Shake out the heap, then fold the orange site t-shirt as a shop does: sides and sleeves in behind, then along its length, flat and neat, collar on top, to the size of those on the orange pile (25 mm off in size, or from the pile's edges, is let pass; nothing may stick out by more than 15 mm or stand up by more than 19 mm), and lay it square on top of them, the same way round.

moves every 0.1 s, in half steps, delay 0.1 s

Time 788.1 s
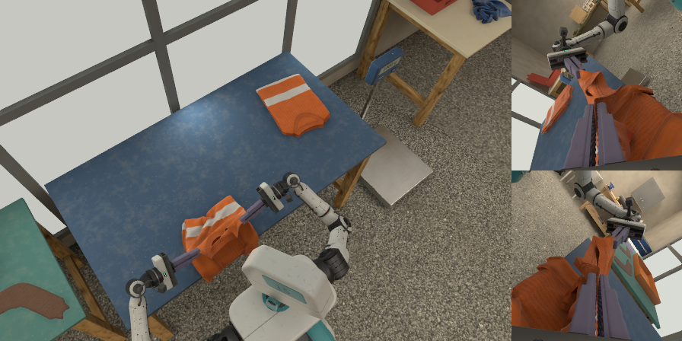C561 R497877408423523440443433548004e602898410 L457877376577522560533567433004e420890268

R480456528476512493500 L481456526488490480500
R482456529476512493500 L480456528488490480500
R481458530476510493500 L477458528488488480500
R479460529476510493500 L477460528488490480500
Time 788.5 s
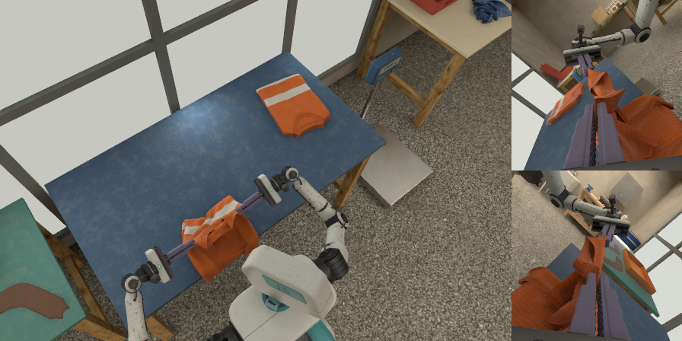C561 R493867414420516443444446563004e598895414 L452867382575516564548554431004e418887273

R478462531478512494500 L477462528489490478500
R478464531479512493500 L476462530489490478500
R478466531481510494500 L476464530490490481500
R477466533481508496500 L476468530491490483500
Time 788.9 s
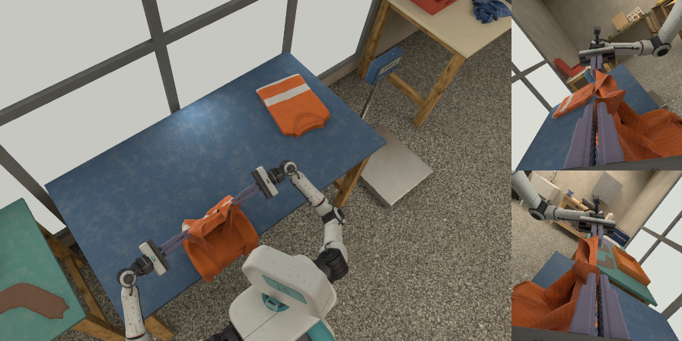C561 R488859421416511447447460575004e594891417 L447859389572510568560540430004e416885278

R477468533483508497500 L475468532493492484500
R477470533483508497500 L475470532494492485500
R477472533484508496500 L475472532493492487500
R475472532484508496500 L474472534493492487500
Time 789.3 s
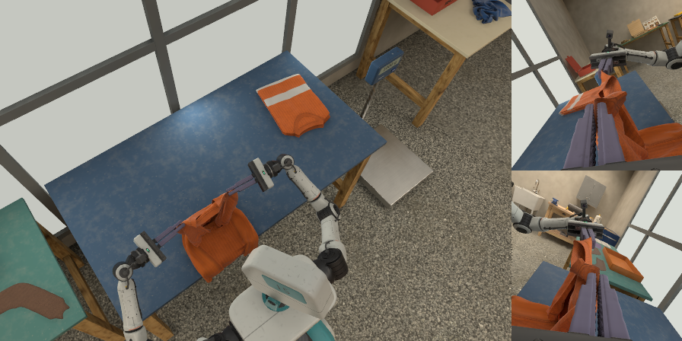C561 R483852428414507450450471582004e589888420 L442852396569507572568529432004e415883284

R475472532486508497500 L475472532494492485500
R477476533485508498500 L475476532494494485500
R477476533485508498500 L475476532493494487500
R475478532488506498500 L476478530493494487500
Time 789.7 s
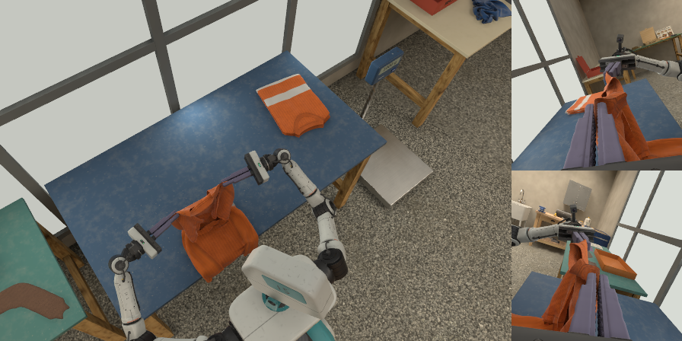C561 R477847435411503454454482587004e584885423 L436847403567503575573518434004e414880291

R477480528488506498500 L477480528495494488500
R480482528488506498500 L477482528494494490500
R480484528489506499500 L480484528496494491500
R481486526490506497500 L482484524496494491500
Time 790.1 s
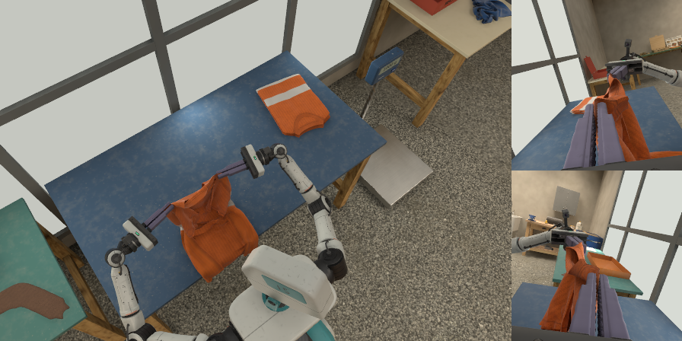C561 R473843441410501457457490590004e579881425 L432843410564501577577509436004e414877296

R482486524490506497500 L483486522496494491500
R485488519492504498500 L485488519498496492500
R491494511 L490496513497498496500
R497498505 L495498504498498499500
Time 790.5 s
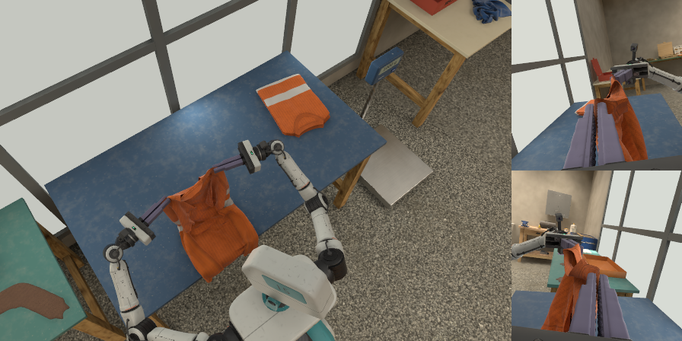C561 R469840445409500459459496591004e576878426 L428840414562500579579504438004e414876300

hold
L501500498
hold
hold
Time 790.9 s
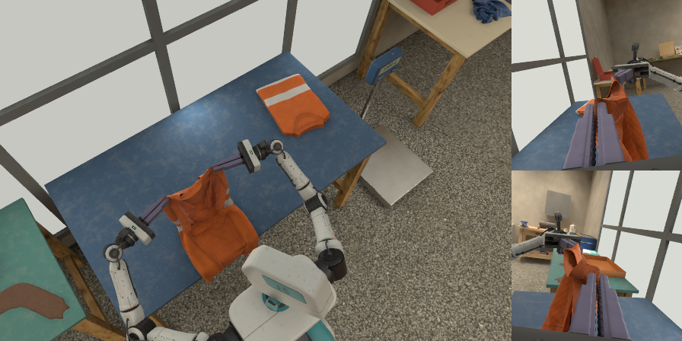C561 R469840446409500460460496591004e576878426 L429840414561500579579504439004e414876299

hold
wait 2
R500500500498500499500
hold
hold
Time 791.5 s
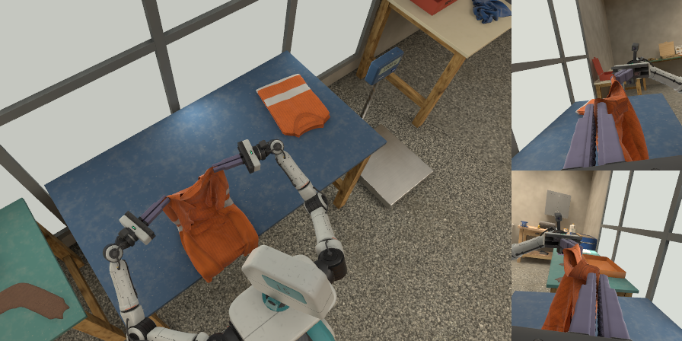C561 R469840446409500459460497591004e576878426 L429840414561500579579504439004e414876299

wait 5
R501500498 B501500500
R502500497 L502500497 B502500500
R504500497 L503500495 B503500500
R506500494 L504500493 B504500500
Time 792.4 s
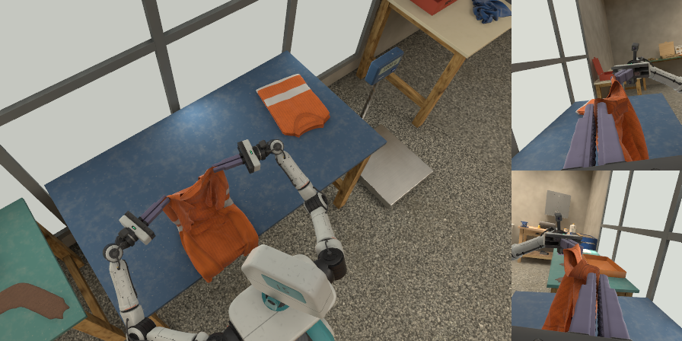C561 R469840446409500460460497591004e576878426 L428840414561500579579504439004e413876299

R507498492 L507500492 B505500500
R508498491 L508500491 B506500500
R509500489 L509500489 B507500500
R510502487e507514495 L510500487 B509500500
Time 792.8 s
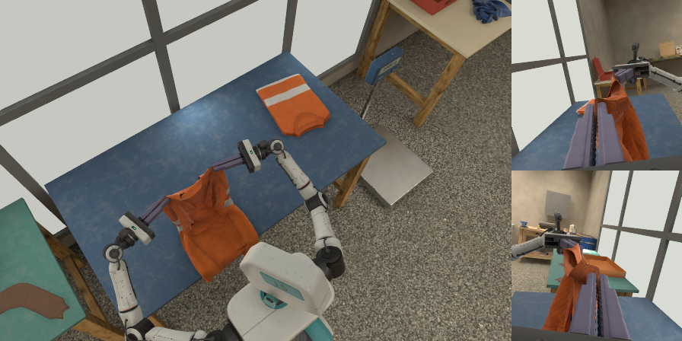C561 R470840446409500460460497591004e577880428 L429840414561500579579504439004e411877299

R511500485 L511500485 B510500500
R510500483 L512500484 B510500500
R515500481 L514498483 B511500500
R516500479 L515500481 B512500500
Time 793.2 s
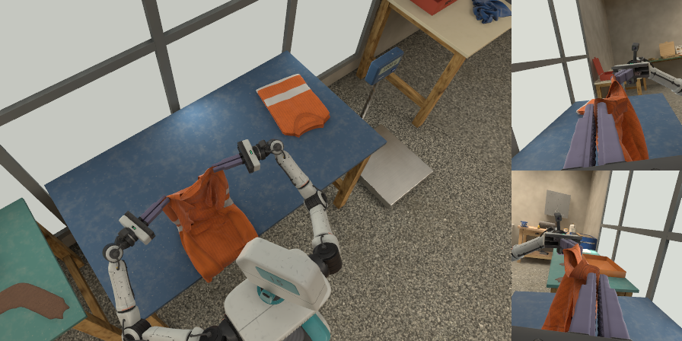C561 R470840446408500460460496591004e577882430 L429840414561500579579504439004e408878299

R515500481 L514500478 B513500500
R516500479 L515500477 B514500500
R517500478 L517500478500502500500 B514500500
R517500478 L519500479 B515500500
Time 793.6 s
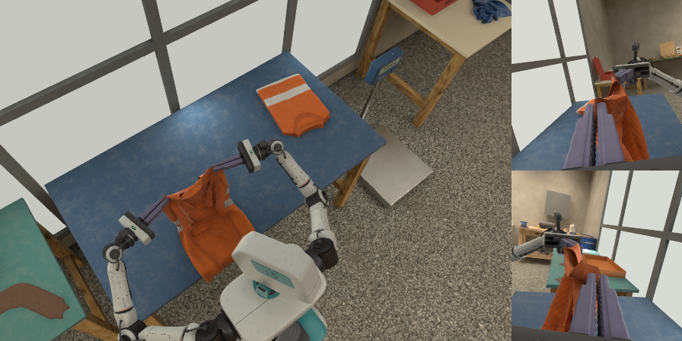C561 R469840446408500460460497591004e578884434 L428840414561500579579504439004e405879298

R518500476 L518498476 B515500500
R519500474 L519500474 B516500500
R519500474 L519502474 B516500500
R519498474 L519500474 B516500500
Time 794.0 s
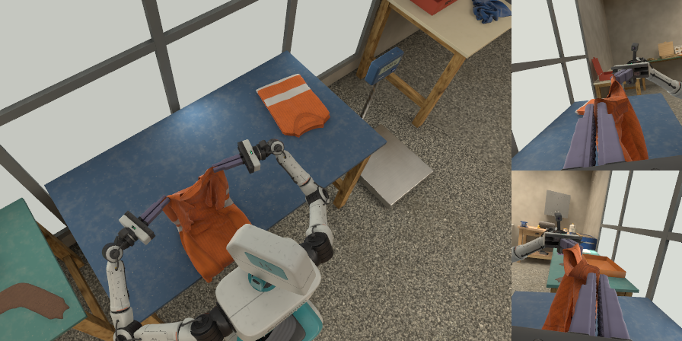C561 R469840446408500460460497592004e579886438 L428840414561500579579503439004e401879298

R519500474 L519500474 B516500500
R520500472 L522500473 B517500501
R520500472 L519498474 B517500501
R519500474 L520500472 B517500500
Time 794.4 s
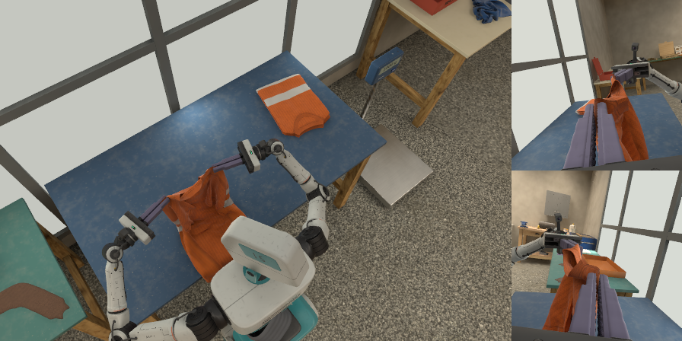C561 R469840446409500460460497591004e581888442 L428840414561500579579504439004e397879297

R521500475 L520500472 B517500499
R521500475 L521500475e502490467 B516500500
R519500474 L520500477 B516500500
R519498474 L519500474 B516500500
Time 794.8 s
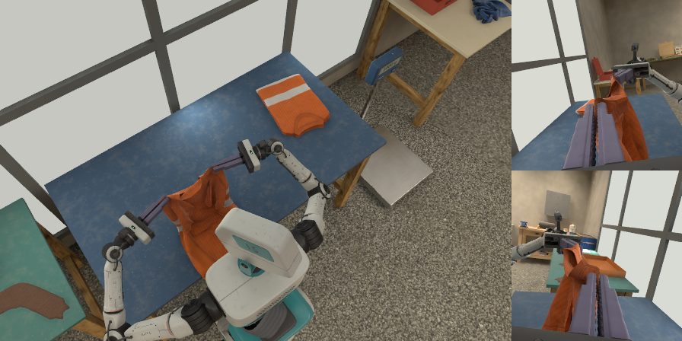C561 R469840446409500460460497591004e582888445 L428840414561500579579504439004e393878296

R518500476 L518500476 B515500500
R517500478 L517500478 B515500500
R517500478 L517500478 B514500500
R516500479 L514500478 B514500500
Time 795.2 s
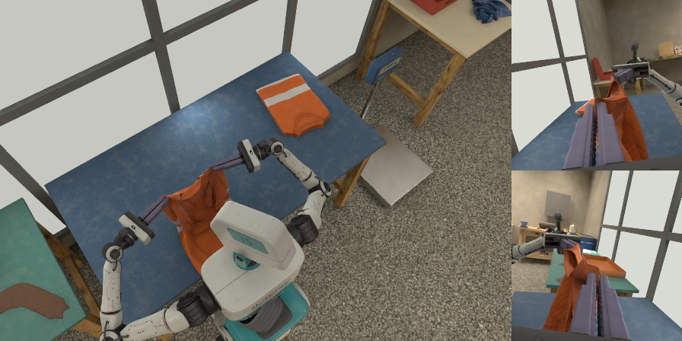C561 R469840446409500460460497591004e583889448 L428840414561500579579504439004e390877295

R514500478 L516500479 B513500500
R513500480 L515500481 B512500500
R514500483 L513498482 B511500500
R513500485 L512498484 B510500500
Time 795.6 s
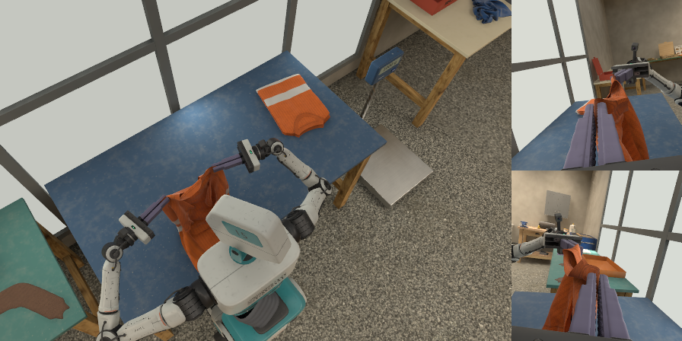C561 R469840446409500460460497591004e583889450 L428840414561500579579504439004e388875294

R511500485 L511500485 B509500500
R510500487 L511500488 B508500500
R509498489 L509500489 B507500501
R507500492 L508500491 B506500501
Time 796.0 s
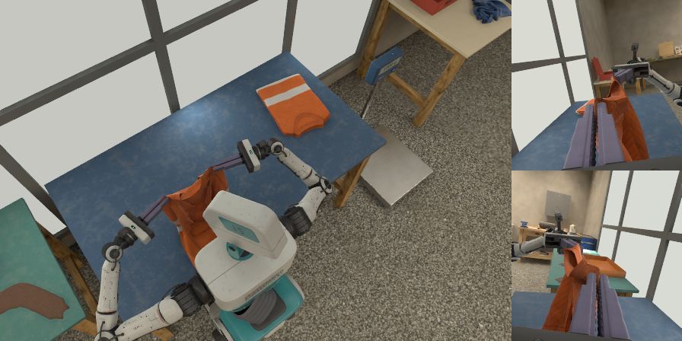C561 R469840446409500459459497591004e584889452 L428840414561500579579504439004e387874294

R505500491 L507500492 B505500500
R504500493 L503500495 B504500499
L502500497
R501500498 L502500497 B501500500
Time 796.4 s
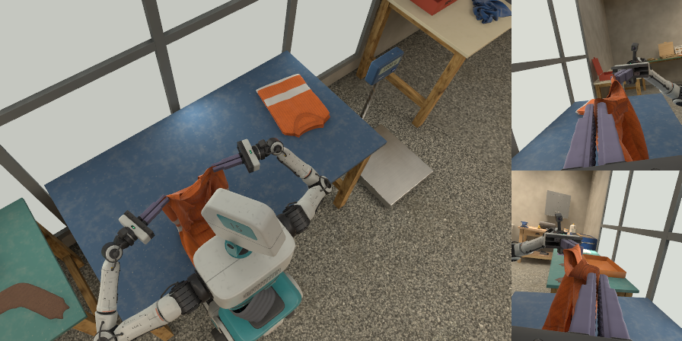C561 R469840446409500459460497591004e584889453 L428840414562500579579503438004e386874294

hold
hold
hold
hold
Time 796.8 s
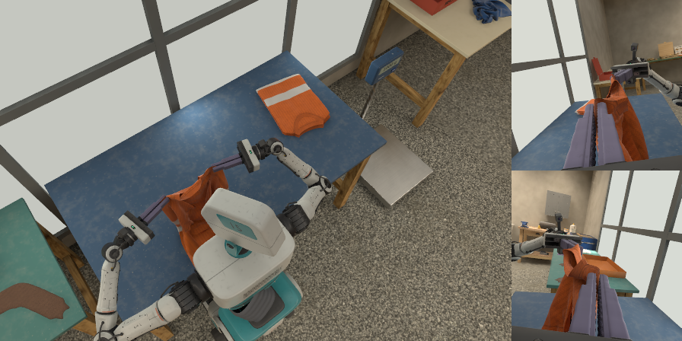C561 R469840446409500459459497591004e584889453 L428840414562500579579503438004e386874293

hold
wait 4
R497502505498500499500 L497502505498500499500
R491506511495500497500 L491506511497500496500
R489508515495502497500 L488508514496500495500
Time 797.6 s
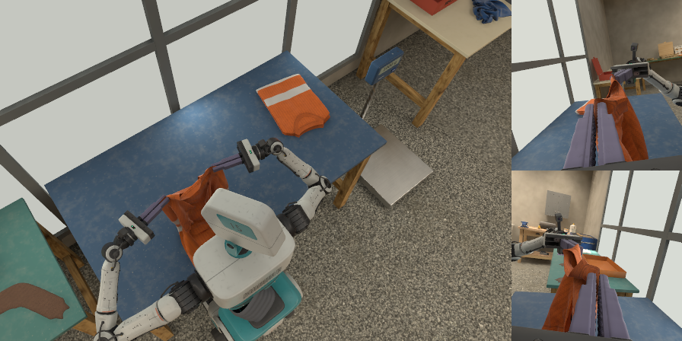C561 R468841447409500459459498591004e583889453 L428841415562500579579503438004e386874295

R489510515495502497500 L488510514494498494500
R488510516494502494500 L489510515494498494500
R486510517494500494500 L487510518494500494500
R486512517493500496500 L485512519494500494500
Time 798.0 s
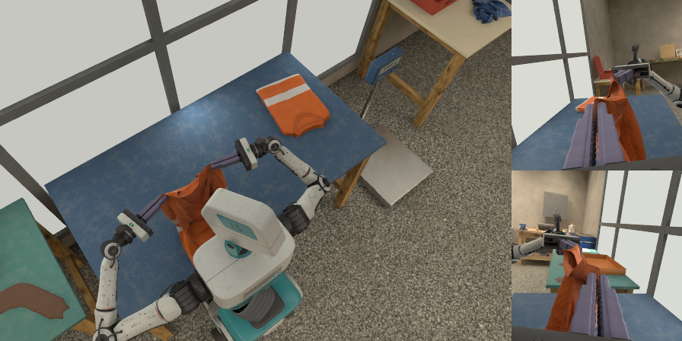C561 R466843450408501460460503592004e581889454 L425843418561501579579497439004e385875298

R487514520493502496500 L485514519493498496500
R486514522492502493500 L484514521493498496500
R484514521492502493500 L483516522494498494500
R483518522491502495500 L481518521493498492500
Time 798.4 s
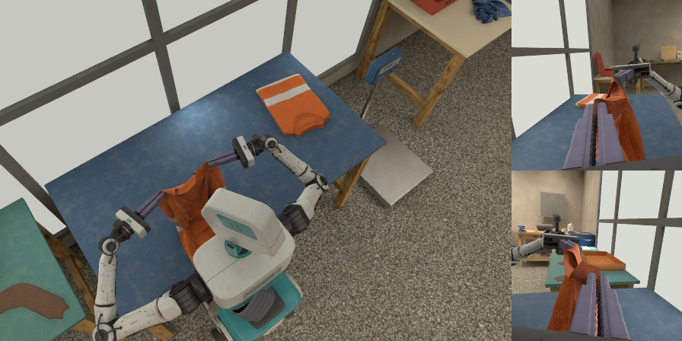C561 R463846455408503460461510591004e579889456 L422846423561502579579491440004e384876301

R482518524491502495500 L481518521492500493500
R482518524491502495500 L482518524492500493500
R481522526492502493500 L481520526492498493500
R481522526491502492500 L481522526492498493500
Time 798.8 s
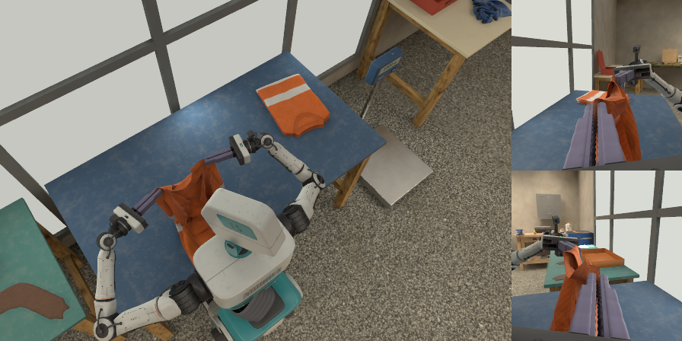C561 R459850460408503461462517591004e575889457 L417850428561503579579483441004e383878306

R479522525491500492500 L479522525491498492500
R478522527490502494500 L478522527489498491500
R480524528491504492500 L477524528491498492500
R479526529487504490500 L477526528489496491500
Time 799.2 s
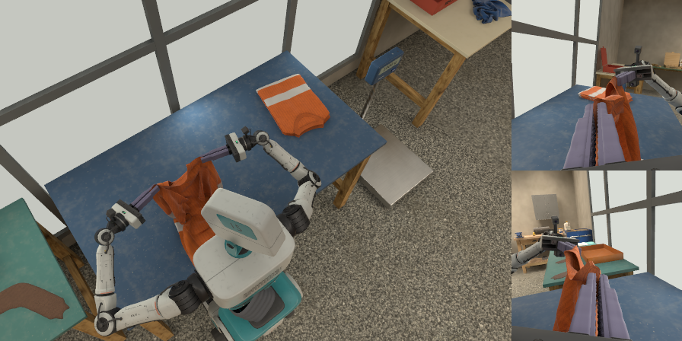C561 R454855466408505461464526590004e571889458 L413855434560506580578475443004e383880312

R478528531486506488500 L477528528485494489500
R476530530486506488500 L476528530485494489500
R476530530486506488500 L476530530485494489500
R475532532486506488500 L474532529485492489500
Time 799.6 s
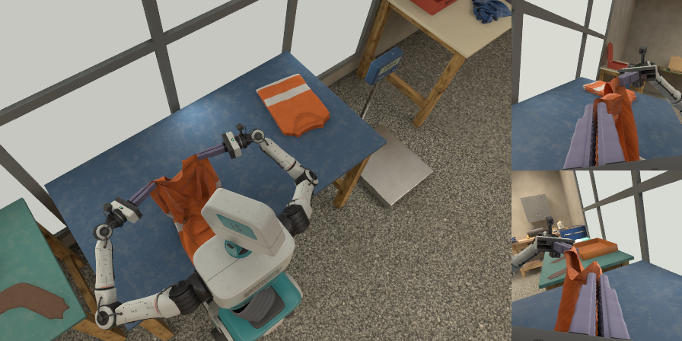C561 R449861472407509464470537588004e567889460 L408861440558509581578463449004e382880317

R477534533486508488500 L476534530485492489500
R476534530486508488500 L475536532484494488500
R476534530486508488500 L473534531484494488500
R476536530486506488500 L474536529485494489500
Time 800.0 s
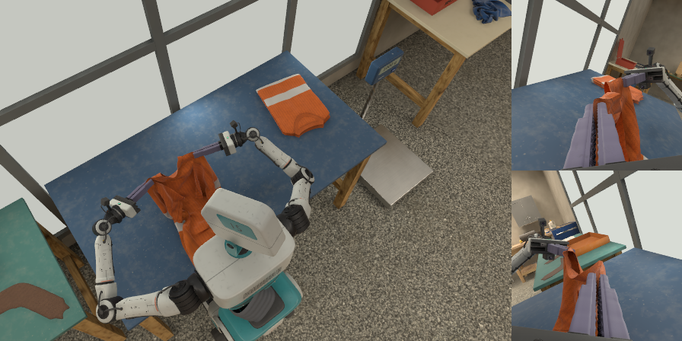C561 R444869479407514467478549584004e563888462 L403869447555514582576451458004e382880322

R476536530486506488500 L477536528485494489500
R476536530485506487500 L477536528485492489500
R479534529486508488500 L477534528485492489500
R477534528485510487500 L477534528484492488500
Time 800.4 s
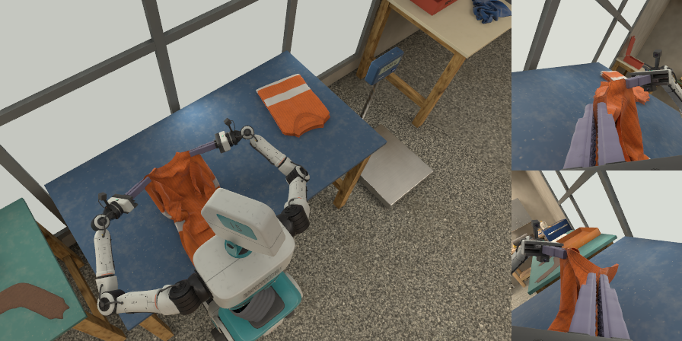C561 R438877486407519469486560579004e558887463 L397877454553519583573440467004e382880328

R477534528483512486500 L477532528482490487500
R479534529483512486500 L477534528480486487500
R480534528483514486500 L478534527482486487500
R481534526482514483500 L481534526483486486500
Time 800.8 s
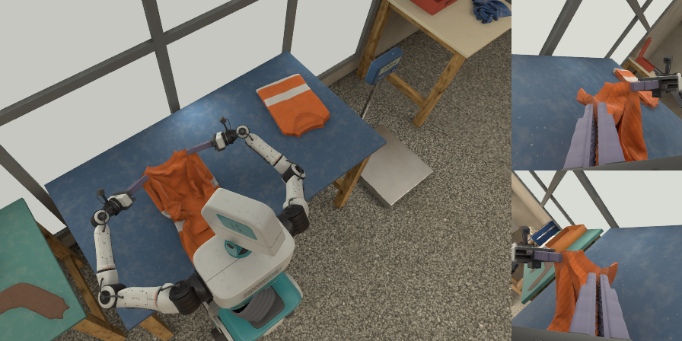C561 R434884492407525474499570571004e553886465 L393884460548526584569430482004e382879333

R481532526481512485500 L479534525483486486500
R480532523483512486500 L480532523482488487500
R481534521485512487500 L480530523482488487500
R485532523485512487500 L483530522482488487500
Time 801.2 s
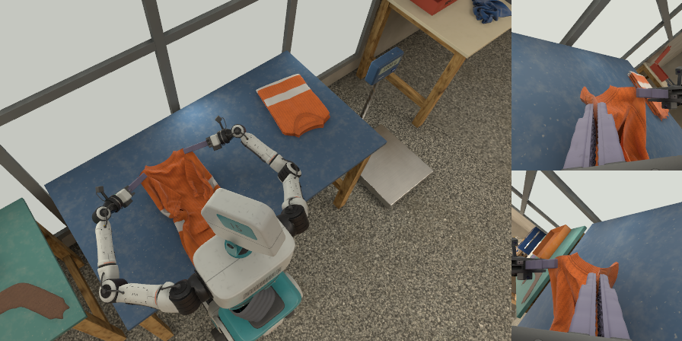C561 R429891497408532478513579560004e548884466 L388892465543532584562421498004e382878338

R483530522485512487500 L484530521484488488500
R484528521486512488500 L485530519485490489500
R485526519486512488500 L485528519485490489500
R486526517486510488500 L485526519485490489500
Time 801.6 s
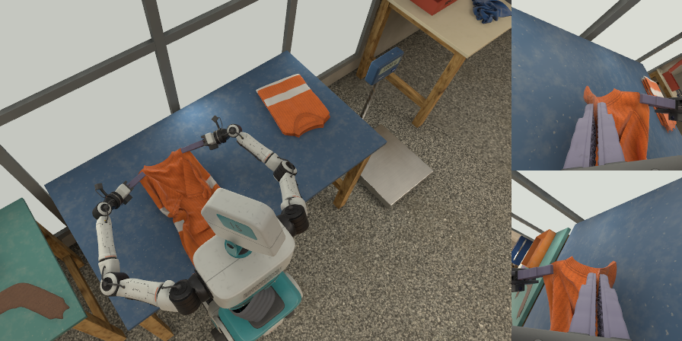C561 R426898502409538482526583549004e543882466 L385898470540539583554417513004e383876344

R487526515488508489500 L486526517487490490500
R489524515490508490500 L488524514489490491500
R489522515490508490500 L490522513489492491500
R489520512489508491500 L490518513490492494500
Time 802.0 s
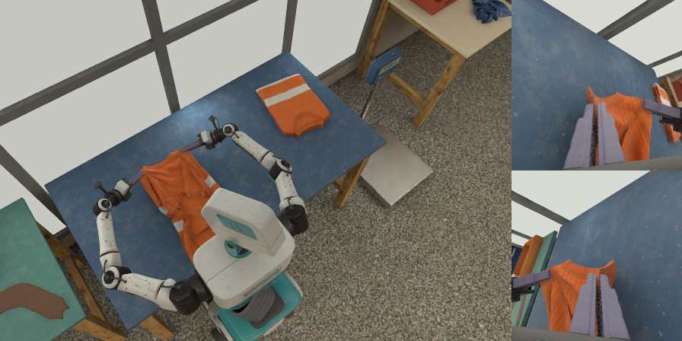C561 R423904506412544484535585539004e538880467 L382904474537544582546415525004e384875349

R491518511491508492500 L491518511491494495500
R496510507 L494512506495496497500
hold
hold
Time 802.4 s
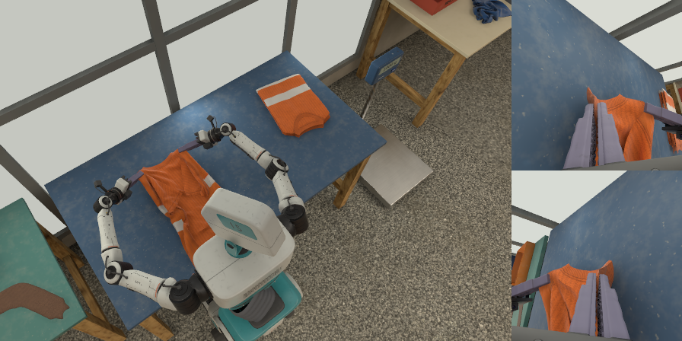C561 R421907507413547485540585533004e536879467 L381907476536547581543415531004e385875351

hold
hold
hold
hold
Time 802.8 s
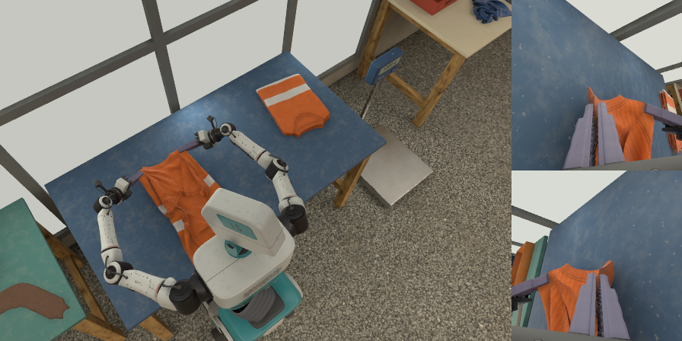C561 R421907507413547485540585534004e536879467 L381907476536547581543415531004e385875351

hold
L500500500499500497500
hold
L499500502500500500500
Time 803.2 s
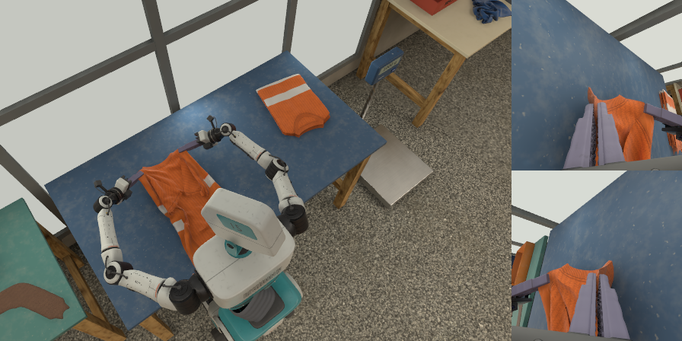C561 R422907507413547485540585534004e536879467 L380907475536547580542415531004e385875352

hold
hold
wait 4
R496504503498502499500 L499502502498498499500
R494508506497504498500 L497506505497496496500
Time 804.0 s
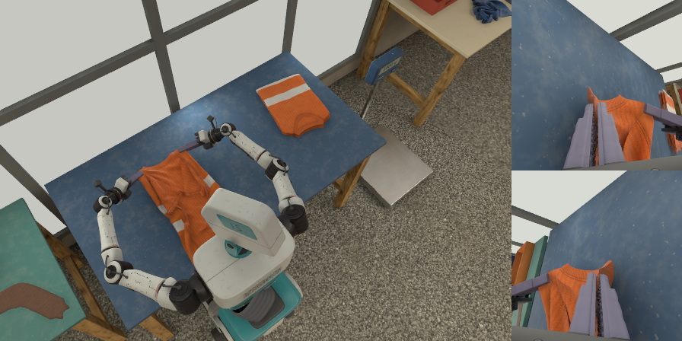C561 R421907508413547485541585533004e535879467 L380907476536547580542415532004e385875352

R493510508495506497500 L495510509497494496500
R492510509495506497500 L493512508495494497500
R492510509496506495500 L492512507495494497500
R492512509494508494500 L492512509496492495500
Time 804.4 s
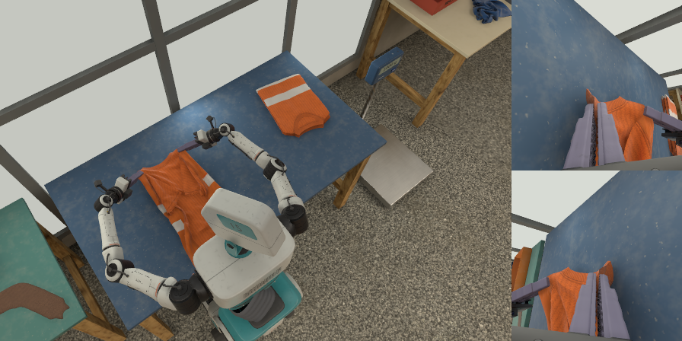C561 R420909509414549487544585528004e533878467 L379909478534549581538415536004e386874354

R492512509494510494500 L494514510494492494500
R492514509494510494500 L492512509494490494500
R492512509493508496500 L491510509494490494500
R492512509493508496500 L491512509493492496500
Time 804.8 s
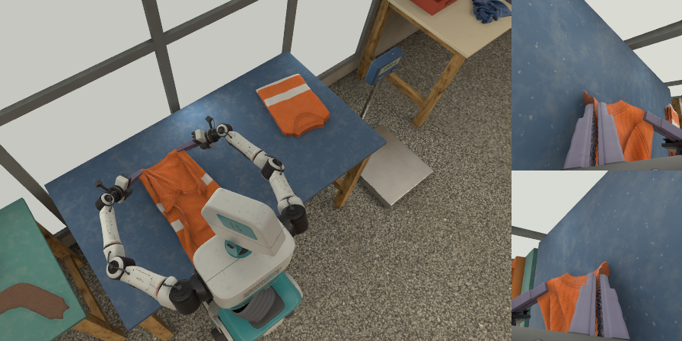C561 R418912511415551490549585521004e530877466 L377912480530551581532415542004e386874356

R494512510496510495500 L491512511493492496500
R494510510496510495500 L494510510496492495500
R492510509495508497500 L492510509497492496500
R492510509495508497500 L492510509497492496500
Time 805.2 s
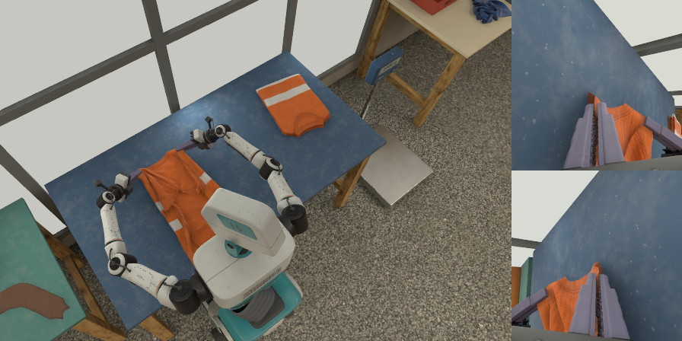C561 R417914514416553494552584514004e528877466 L376914482527553580527416547004e388873359

R492508509495508497500 L492508509496492495500
R495508509497506498500 L493508508497492498500
R494508506497506498500 L494508506497494498500
R494506506497506498500 L496508507497494496500
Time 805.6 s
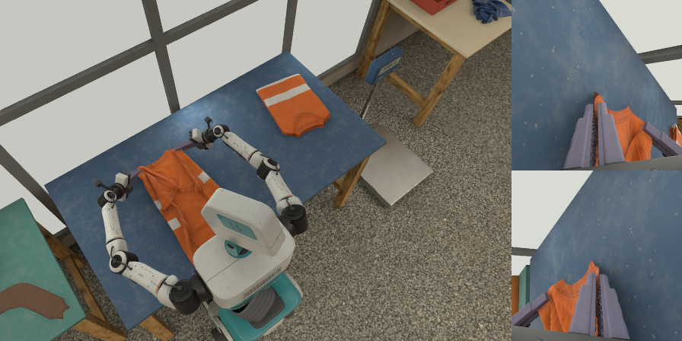C561 R415916515416555496554584509004e526876465 L374916483524555580522416550004e389873361

R494504506497506498500 L496504507497494496500
R496506507497506498500 L497504505
R497504505 L495502504498496499500
R498504503498502499500 L495504504498496499500
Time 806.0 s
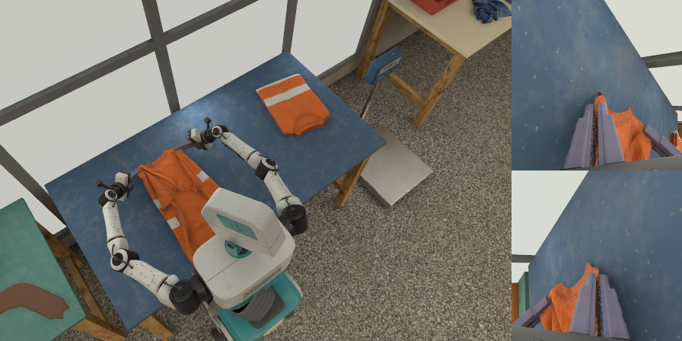C561 R414917517417555498555583505004e524875465 L374917485523555580519417552004e389873362

R499502502498502499500 L498502503498498499500
hold
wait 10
R498500499
hold
